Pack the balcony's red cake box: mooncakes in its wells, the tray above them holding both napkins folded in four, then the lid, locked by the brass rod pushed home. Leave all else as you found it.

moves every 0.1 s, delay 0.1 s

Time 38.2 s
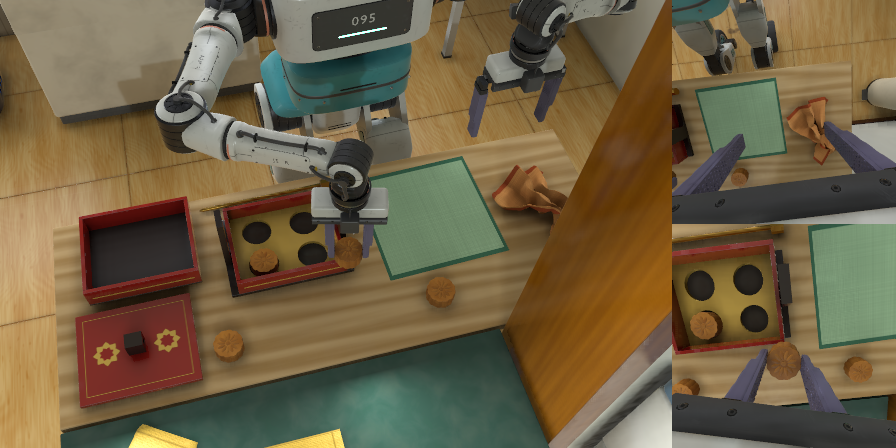C557 R506781419501600499600499497053e439721447 L585753471500600500597500526128e636712519

R460507527
R471518520
R484528511e484508506
R494530505e494510502
R498525502e499511500
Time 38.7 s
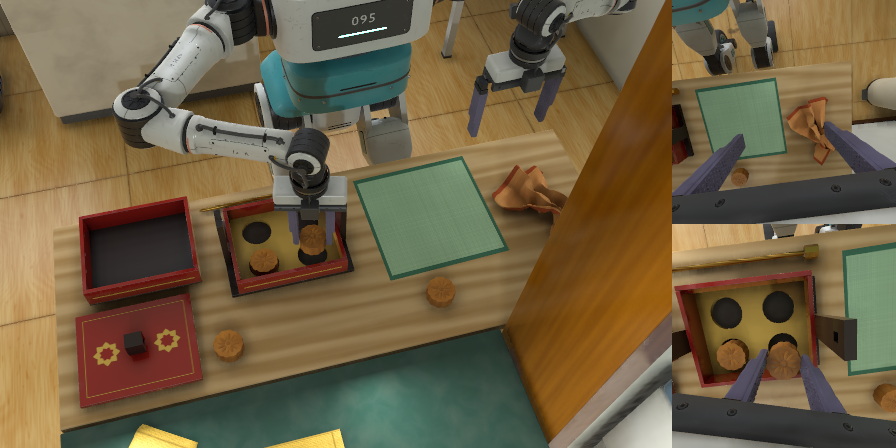C557 R491790430500600500600500497053e419725453 L585753471500600500597500526128e636712519

R499515500e500505500
Re500500500
hold
hold
R501507500
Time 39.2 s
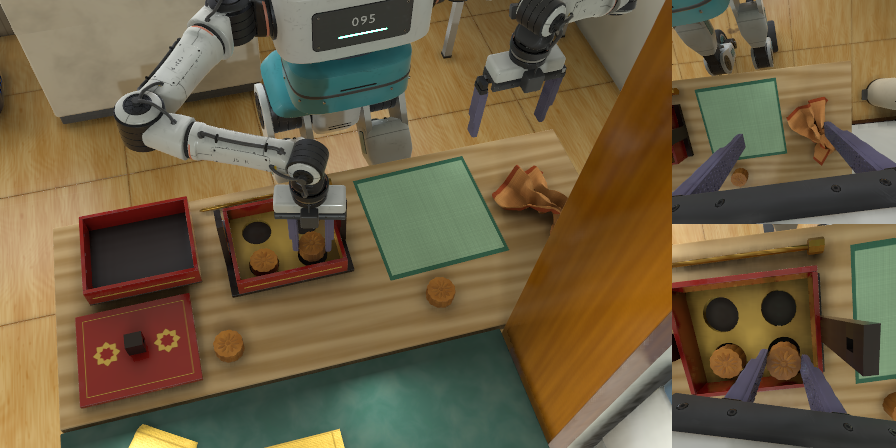C557 R491795430500600500600500497053e419727453 L585753471500600500597500526128e636712519

R501514501
R500515501
R500512500
hold
hold
